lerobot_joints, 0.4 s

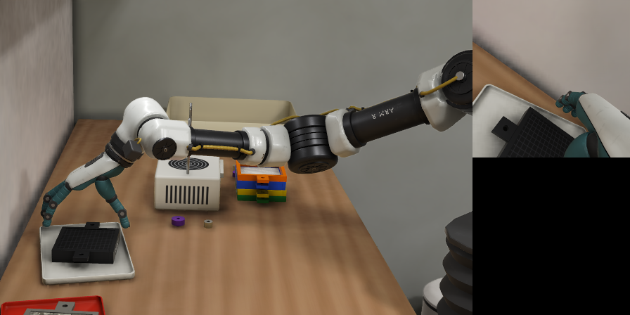R joints 24 57 72 38 -65 27, 481 -677 60, 3 2 -100, 77 -64 1, 96, tips 15 -24 116, 21 118 117, 4 119 118, -13 119 114, -28 115 94. Torso joints 297. Base. Camera 1219 470 623, -66 -68 -30, -73 68 5
{"j1.pos": 24.1, "j2.pos": 57.4, "j3.pos": 72.0, "j4.pos": 38.5, "j5.pos": -64.5, "j6.pos": 27.3, "grip.pos": 100, "thumb_x.pos": 15.2, "thumb_y.pos": -23.9, "thumb_z.pos": 115.6, "index_x.pos": 21.3, "index_y.pos": 117.5, "index_z.pos": 116.8, "middle_x.pos": 3.8, "middle_y.pos": 118.5, "middle_z.pos": 118.1, "ring_x.pos": -12.9, "ring_y.pos": 118.9, "ring_z.pos": 114.2, "little_x.pos": -28.3, "little_y.pos": 115.4, "little_z.pos": 94.0, "t1.pos": 297.2, "forward.pos": 0.0, "left.pos": 0.0, "turn_left.pos": 0.0}

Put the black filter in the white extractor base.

{"j1.pos": 23.6, "j2.pos": 57.9, "j3.pos": 72.1, "j4.pos": 39.0, "j5.pos": -64.2, "j6.pos": 27.4, "grip.pos": 100, "thumb_x.pos": 15.1, "thumb_y.pos": -24.1, "thumb_z.pos": 115.4, "index_x.pos": 21.1, "index_y.pos": 117.8, "index_z.pos": 117.2, "middle_x.pos": 3.9, "middle_y.pos": 118.0, "middle_z.pos": 118.6, "ring_x.pos": -12.9, "ring_y.pos": 118.9, "ring_z.pos": 114.1, "little_x.pos": -28.1, "little_y.pos": 115.3, "little_z.pos": 94.3, "t1.pos": 297.2, "forward.pos": 0.0, "left.pos": 0.0, "turn_left.pos": 0.0}
